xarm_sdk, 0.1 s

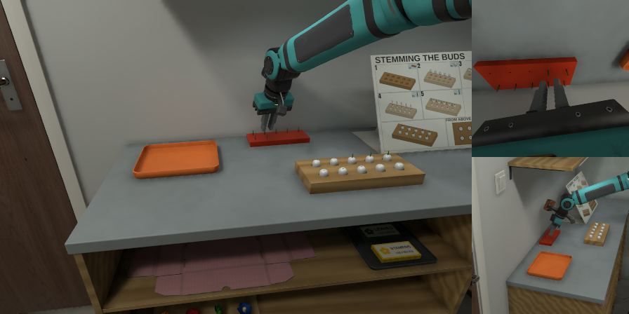R 850 -34 851, 41 -4 -91, 9 100 0, 14. Camera 107 411 1155, 82 -37 -43, -42 -91 -3
arm.set_servo_cartesian([849.6, -33.8, 851.1, -179.8, 24.1, 174.7])
arm.set_gripper_position(110)

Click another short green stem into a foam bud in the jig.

arm.set_servo_cartesian([849.0, -34.3, 843.1, -179.9, 24.1, 174.7])
